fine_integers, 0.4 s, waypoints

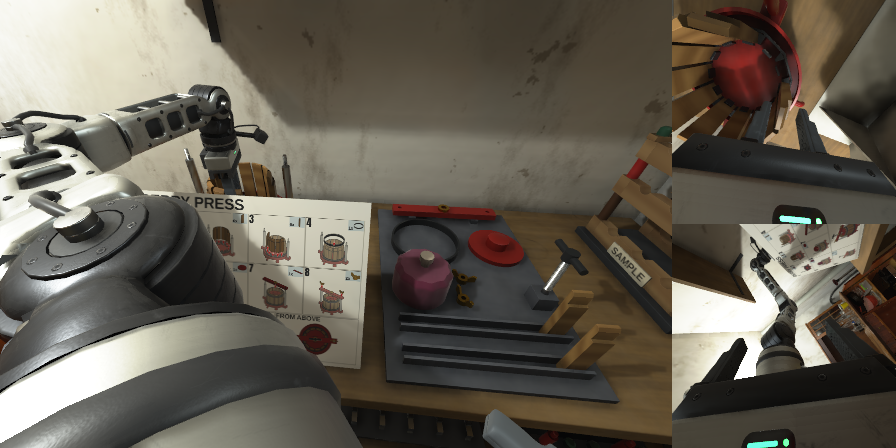R 169 60 273, -25 96 11, -50 -3 -86, 110. L 193 683 167, 1 0 -100, -45 -89 0, 36. Base. Head 57 38. Camera 87 73 523, 43 66 -61, 84 -54 0
16850,6044,27346,-14798,1990,6272,11000,19276,68334,16671,30544,-7276,122,3602,0,0,0,9989,6610

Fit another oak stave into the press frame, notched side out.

16844,6032,27345,-14797,1991,6271,11000,22984,64532,20813,30517,-7412,106,3602,-1,-3,-1,9979,6606
